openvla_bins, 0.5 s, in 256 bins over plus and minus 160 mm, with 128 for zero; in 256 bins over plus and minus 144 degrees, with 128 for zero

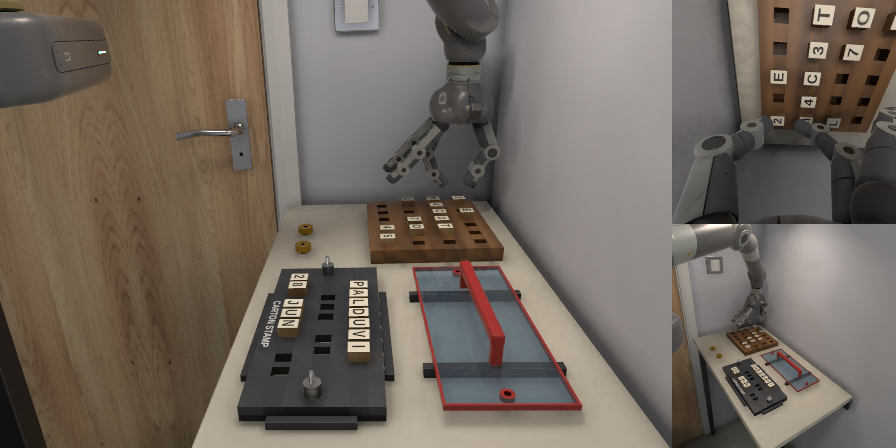R 228 -92 952, 3 92 39, -100 2 4, 29, tips 0 -27 176, 30 122 159, 0 25 178, -30 125 157. Camera 354, -4 -93 -36

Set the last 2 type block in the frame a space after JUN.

135 135 142 128 128 128 49 128 128 128 128 128 128 128 128 128 128 128 128
